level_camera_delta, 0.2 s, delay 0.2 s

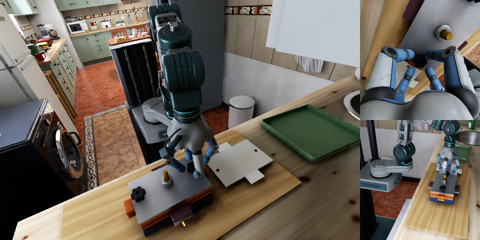R -7 373 315, 0 100 0, -28 0 96, 43, tips 0 -32 158, 31 0 158, 0 31 158, -31 0 158. Base. Camera 484, -7 58 82, 99 11 0

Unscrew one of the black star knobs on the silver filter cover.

R500510500500500500499t500500500i500500500m500500500r500500500 B500500500
